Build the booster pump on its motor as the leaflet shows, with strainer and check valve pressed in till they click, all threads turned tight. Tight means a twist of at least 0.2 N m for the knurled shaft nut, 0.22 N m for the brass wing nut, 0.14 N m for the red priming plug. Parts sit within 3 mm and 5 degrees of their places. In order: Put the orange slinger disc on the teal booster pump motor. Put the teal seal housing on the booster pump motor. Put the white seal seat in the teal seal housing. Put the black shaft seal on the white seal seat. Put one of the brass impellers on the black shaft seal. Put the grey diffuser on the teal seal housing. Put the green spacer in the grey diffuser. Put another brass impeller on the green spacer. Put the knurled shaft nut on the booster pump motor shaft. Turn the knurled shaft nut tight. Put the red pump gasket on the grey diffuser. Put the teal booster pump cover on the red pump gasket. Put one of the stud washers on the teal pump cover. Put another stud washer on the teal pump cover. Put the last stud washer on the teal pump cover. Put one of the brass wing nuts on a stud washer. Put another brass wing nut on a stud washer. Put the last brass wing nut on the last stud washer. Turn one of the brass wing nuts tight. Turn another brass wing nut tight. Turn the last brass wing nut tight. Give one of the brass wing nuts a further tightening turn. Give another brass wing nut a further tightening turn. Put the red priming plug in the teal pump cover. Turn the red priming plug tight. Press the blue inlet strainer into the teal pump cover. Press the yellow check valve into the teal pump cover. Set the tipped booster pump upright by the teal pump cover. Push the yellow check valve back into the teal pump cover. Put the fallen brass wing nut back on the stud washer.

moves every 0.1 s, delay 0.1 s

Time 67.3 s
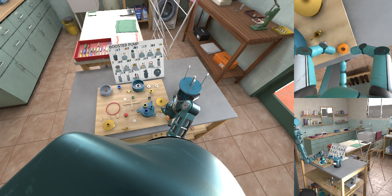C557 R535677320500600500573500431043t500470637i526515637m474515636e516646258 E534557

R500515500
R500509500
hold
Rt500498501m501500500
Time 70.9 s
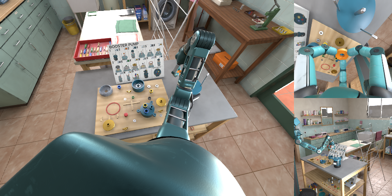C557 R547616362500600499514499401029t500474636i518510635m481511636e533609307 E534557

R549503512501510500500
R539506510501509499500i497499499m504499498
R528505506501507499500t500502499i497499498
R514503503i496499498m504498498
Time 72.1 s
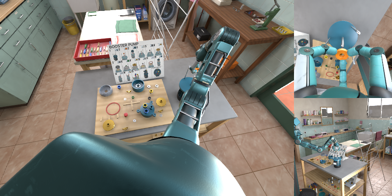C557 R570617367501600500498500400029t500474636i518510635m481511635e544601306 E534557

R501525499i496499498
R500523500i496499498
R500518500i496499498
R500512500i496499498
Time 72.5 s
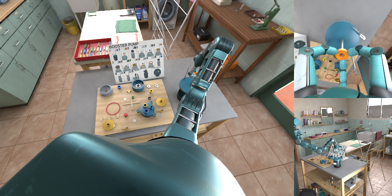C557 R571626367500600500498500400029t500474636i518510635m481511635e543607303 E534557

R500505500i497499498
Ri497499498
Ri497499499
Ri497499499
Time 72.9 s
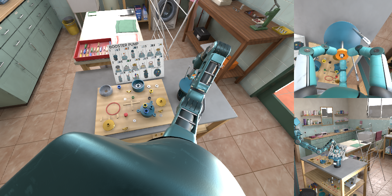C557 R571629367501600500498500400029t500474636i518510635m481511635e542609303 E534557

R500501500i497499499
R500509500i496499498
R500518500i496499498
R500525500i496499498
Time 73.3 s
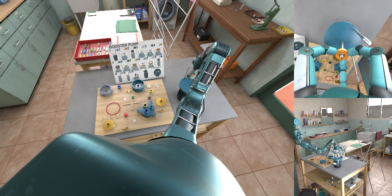C557 R571630367501600500498500400029t500474636i518511635m481511635e542609302 E534557

R500527500i496499498
R500528500i496499498
R500526500i496499498
R499520500i497499498
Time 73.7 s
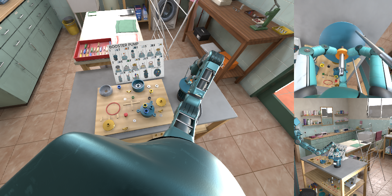C557 R571642367501600500498500400029t500474636i518510635m481511635e540614299 E534557

R499513499i497499499m504499498
R500506500i497499499m504499498
Ri497500499m504499498
Rt500501500i498500499m503499498
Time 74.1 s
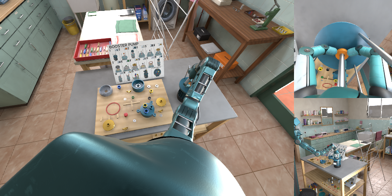C557 R571648367501600500498500400029t500474636i518510635m481511635e539617297 E534557

Ri498500499m503499498
Ri498500499m502499499
Rt500501500i499500500m501500500
Rt500500499i501500500m499500500
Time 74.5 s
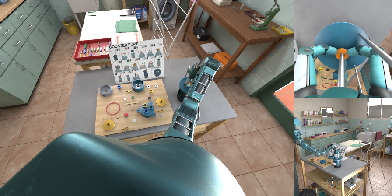C557 R571648367501600500498500400029t500474637i518511635m481511635e539617298 E534557

Rt500499500m499501500
Rt500498500i502501500m498501500
Rt500497500i502501500m498501500
Rt500496500i503502500m497502500
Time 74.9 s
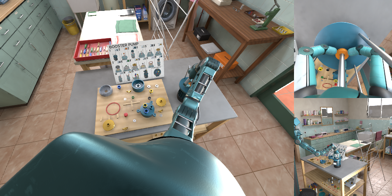C557 R571648367501600500498500400032t500473637i519511636m480512635e539617298 E534557

Rt500498499i504503500m496502500
Rt500499500m497502501
Rt500501500i503502501
R500498500
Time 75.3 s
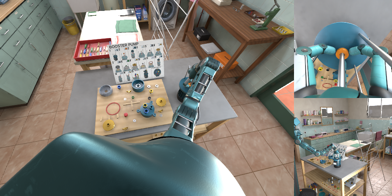C557 R571648367501600500498500400040t500470636i523513636m476514636e539617298 E534557

R500490500m499501500
R500480500
R500468500
R500459500
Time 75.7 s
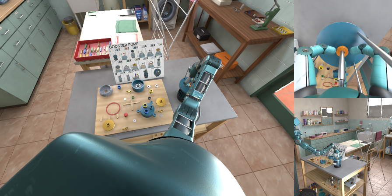C557 R571644367501600500498500400041t500471636i525514636m475514636e540615299 E534557

R500454500
R500453500
R500454500
R500458500
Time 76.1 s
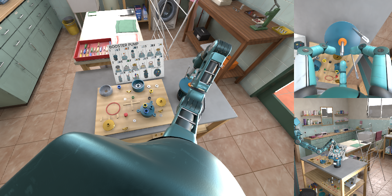C557 R571625367501600500498500400041t500471636i525514636m475515636e543607304 E534557

R500467500
R500478500
R500488500
R500496500
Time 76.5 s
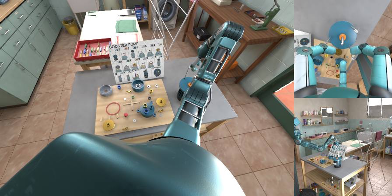C557 R571611367501600500498500400041t500471636i525514636m475515636e545598308 E534557

hold
hold
Rt500498502i502501502m498501502
Rt500487511i512507511m488507511
Rt500470516i529517517m471517517
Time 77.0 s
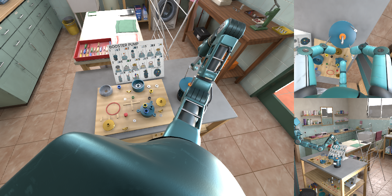C557 R571610367501600500498500400042t500471637i525515637m475515636e545597308 E534557

Rt500453514i539523514m461523514
Ri536521506m465520506
Rt500474499i523513499m478513499
Rt500489498m490506498
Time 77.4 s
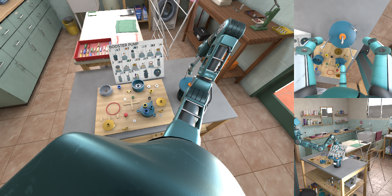C557 R571610367501600500498500400129t500427654i563536654m437536654e545597308 E534557

hold
hold
hold
R489499503500498500500t500511500i495497500m505497500
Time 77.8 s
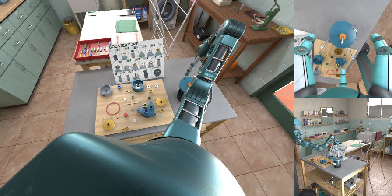C557 R571610367501600500498500400148t500416652i573542652m428542652e545597308 E534557

R475498506500496500500t500513500i490494500m510494500
R461498509500493500500t500512500i490494500m511494500
R452497512500491500500t500507500i490494500m510494500
R447498513499490501500t500505500i496498500m504498500
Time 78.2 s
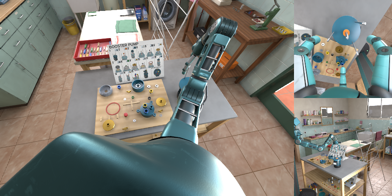C557 R561609369501600500504500400129t500428653i564537653m436537653e540598310 E534557

R447500513499490501500t500504500i496498500m504498500
R447505513500489500500t500499500i499499500
R448510512500489500500i493496501m508496501
R450518512500489501500t500498500i499499500m502499500
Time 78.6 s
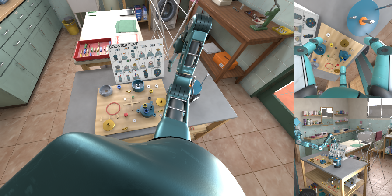C557 R539610375501600500519500402118t500433653i559534653m442534652e528600314 E534557

R454526512500489501500
R459534510500490500500t500505500i496498500m504498500
R462537510501491500500t500503500i500500499m499501500
R463540509501493500500t500503500i498499500m502499500
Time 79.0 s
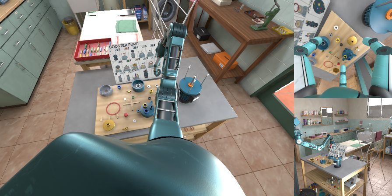C557 R519620379500600499534499406115t500432653i556533653m445532653e517605314 E534557

R463540509500494501500i502501500m497502500
R464541509500495501500
R464541509501495500500
R464541509501495500500
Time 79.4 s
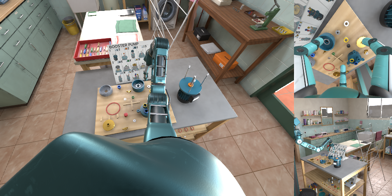C557 R503637384500600499543499410113t500435653i556532653m445532653e508612311 E534557

R464540509501495500500
R465539509501495500500
R467536508500496500500
R474529506500497501500
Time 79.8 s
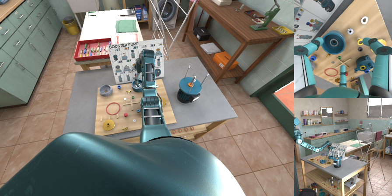C557 R488655387501600500550499413114t500435653i556532653m444533653e501615309 E534557

R482520505501498501500
R491510503
hold
hold
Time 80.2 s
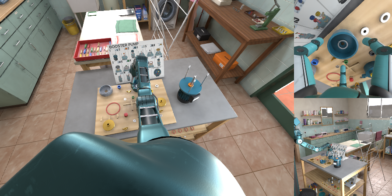C557 R479664389500600499552499415114t500435653i556532653m444533653e497613309 E534557

hold
R501511500
R501521500
R501522499
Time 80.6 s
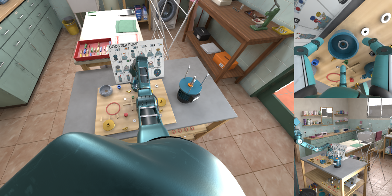C557 R479665389500600500552500415114t500435653i556532653m444533653e497613309 E534557

R500516500
R500509500
hold
hold
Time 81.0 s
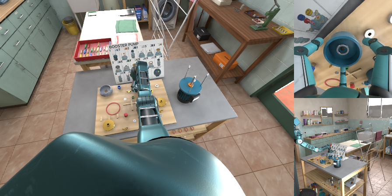C557 R480673389500600500552500415114t500435653i556532653m444533653e497614309 E534557

Rt500504500i499499500m502499500
Rt500506500i497498500m503498500
hold
Ri497498500m504498500
Ri497498500m504498500
Ri497498500
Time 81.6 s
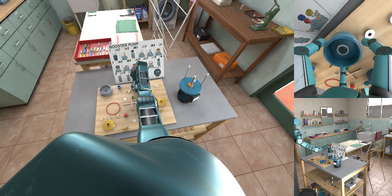C557 R480673389500600500552500415105t500440653i553531653m447530653e497614309 E534557

Rt500502500i496498500m504498500
Rt500503500i496498500m504498500
Ri496498500m504498500
Rt500503500i496498500m504498500
Rt500498500i500500499m500500499
Rt500507499i489494499m511494499
Rt500517498i478487496m522487496
Rt500524497i470482494m531482494
hold
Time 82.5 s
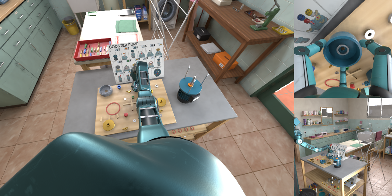C557 R480673389500600500552500415093t500444652i547527652m453527652e497614309 E534557

hold
hold
hold
hold
R499498501
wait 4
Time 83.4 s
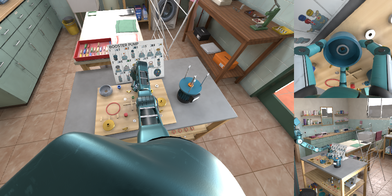C557 R479673389500600500552500415093t500444652i546527652m453527652e497614309 E534557

R503488499
R508477498
R518468496501502500500
R528462492500504500500
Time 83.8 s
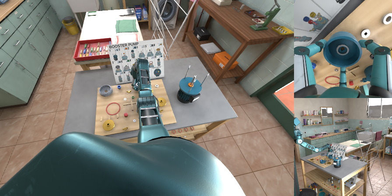C557 R482667389500600500552500415092t500444652i546527652m453527652e498614308 E534557

R535459491500504500500
R537458491499504500500
R537459491499505500500
R537459491500505499500
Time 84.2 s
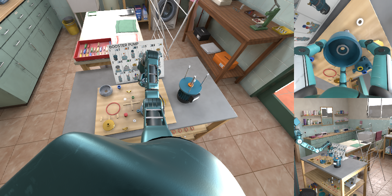C557 R496650385500600500547500412092t500444652i546527652m453527652e504616307 E534557

R537459490500505499500
R537459490499505500500
R537459491499506500500
R537458491499506500500
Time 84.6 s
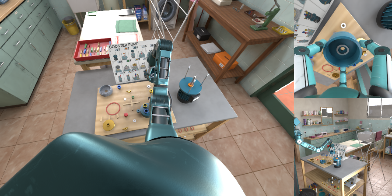C557 R511634381500600500540500408092t500444652i546527652m453527652e512613310 E534557

R537458491500507500500
R536458491500508500500
R536458490500510500500
R537459490500511500500
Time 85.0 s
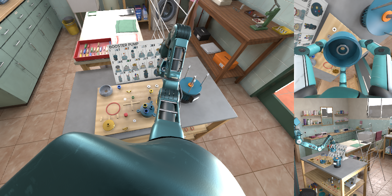C557 R527617378500600500530500405092t500444652i546527652m453527652e521605313 E534557

R540465490499511500500
R544473489499511500500
R548484488500511499500
R551494487500510499500
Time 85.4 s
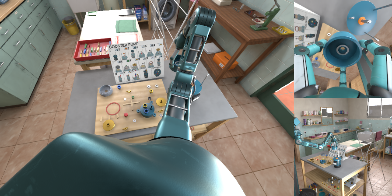C557 R545604374500600500513500401092t500444652i546527652m453527652e531596315 E534557

R551501487500509500500
R548505488500508500500
R537506490500506500500
R525504493500504499500
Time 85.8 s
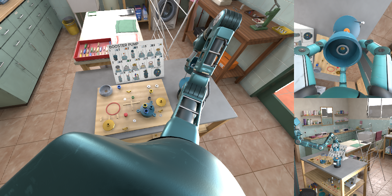C557 R565605369500600500501500400092t500444652i546527652m453527652e542594311 E534557

R512501496500502499500
hold
hold
hold
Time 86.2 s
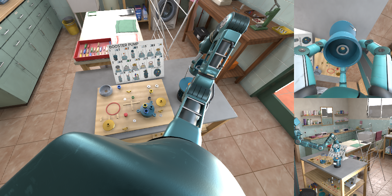C557 R570606367500600500498500400092t500444652i546527652m453527652e546594309 E534557

hold
R500507500
R500517500
R500524499
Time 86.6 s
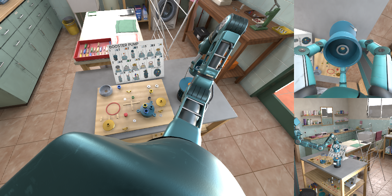C557 R570608368500600500498500400092t500444652i546527652m453527652e546595309 E534557

R500525499
R500523500
R499517500
R499511499
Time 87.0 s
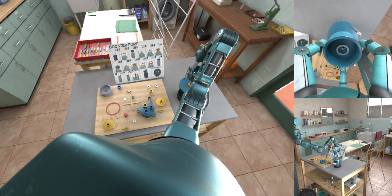C557 R571619368500600500498500400092t500444652i546527652m453527652e544602306 E534557

R499506499
R500502500
R500500500
hold
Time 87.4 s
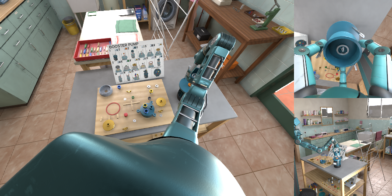C557 R570622368500600500498500400092t500444652i546527652m453527652e543604305 E534557

hold
hold
hold
R500498498
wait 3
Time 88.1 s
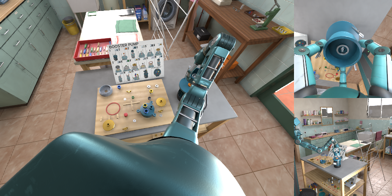C557 R570622367500600500498500400092t500444652i546527652m453527652e543604305 E534557

R499510500
R499522500
R499530499
R500530499
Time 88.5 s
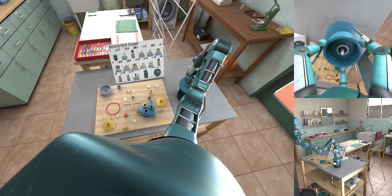C557 R570628367500600499498499400092t500444652i546527652m453527652e542607303 E534557

R500524499
R500515499
R500506500
hold
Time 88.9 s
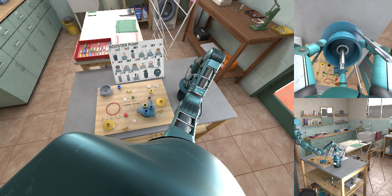C557 R570638367500600500498500400092t500444652i546527652m453527652e541613300 E534557

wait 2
R499499499t500511499i485492498m515491498
Rt500501500i500500501m500500501
Rt500499500i501500500m499500500
Rt500498500i501501500m499501500
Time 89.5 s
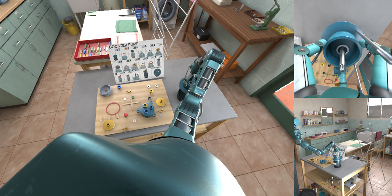C557 R570638367500600500498500400094t500443652i547527653m452527653e541613300 E534557

Rt500498500i501501500m499501500
R500500500t500498500i502501500m498501500
Rt500494500i507504500m494503500
Rt500495500
Rt500497500i505503500
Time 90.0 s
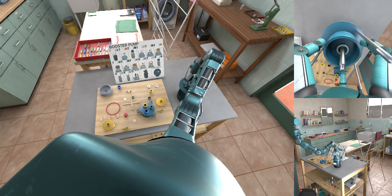C557 R570638367500600500498500400105t500438652i552530653m448530653e541613300 E534557

Ri501501500
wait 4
R500495500
R500486500
R500473500
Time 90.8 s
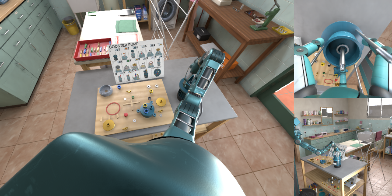C557 R570638367500600500498500400110t500437652i555532653m445531653e541612301 E534557

R500462500
R500457500
R500457500
R500463500
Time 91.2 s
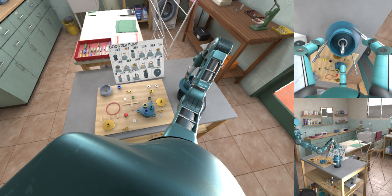C557 R570623367500600500498500400110t500437652i555532653m445532653e543605304 E534557

R500472500
R500482500
hold
hold
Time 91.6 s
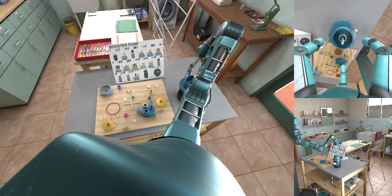C557 R570611367500600500498500400110t500437652i555532653m445532653e545597308 E534557

hold
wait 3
R501501500
hold
hold
